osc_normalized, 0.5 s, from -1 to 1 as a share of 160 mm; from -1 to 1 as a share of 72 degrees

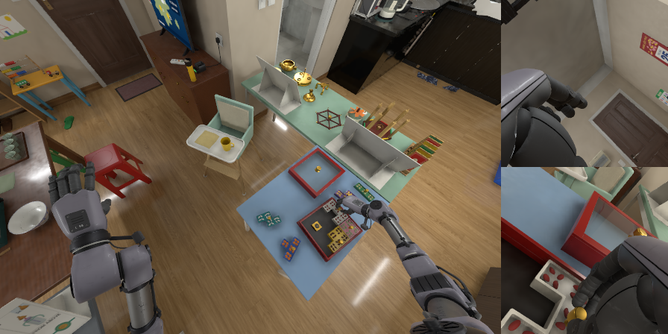R 340 -547 55, 4 4 -100, 94 35 5, 10, tips 15 34 124, 22 60 125, 5 58 126, -12 42 56, -28 41 51. L 483 344 550, 82 33 -46, -51 6 -86, 96, tips 15 12 123, 26 -105 124, 5 -106 125, -16 -106 122, -40 -102 103. Base. Camera 223 -15 963, 47 -11 -88, -23 -97 0

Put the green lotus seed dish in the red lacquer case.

[0.003, -0.004, 0.675, 0.000, 0.000, 0.000, 0.41, 0.000, -0.064, 0.005, 0.008, 0.066, 0.007, 0.000, 0.074, 0.002, -0.001, -0.004, 0.030, -0.001, -0.007, 0.025, 0.000, 0.000, 0.000, 0.000, 0.000, 0.000, -1.00, 0.000, 0.000, 0.000, 0.000, 0.000, 0.000, 0.000, 0.000, 0.000, 0.000, 0.000, 0.000, 0.000, 0.000, 0.000, 0.000, 0.000, 0.000]
